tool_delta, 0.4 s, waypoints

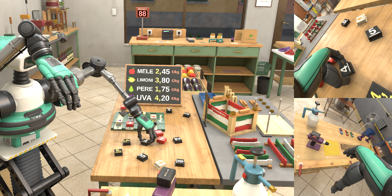R -249 313 818, 0 100 0, 82 0 -58, 96, tips 15 -12 123, 21 106 124, 4 106 125, -13 107 122, -28 104 102. L 5 754 1380, 0 100 -1, -88 1 48, 43, tips 15 -18 124, 24 -75 125, 6 -76 126, -10 -40 66, -21 -39 60. Base. Camera 775, 1 35 94, 100 -2 0

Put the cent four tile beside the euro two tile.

R500500500 L500501503500500500495t501498500i500502500m501501500r500500501l500500499 B500500500
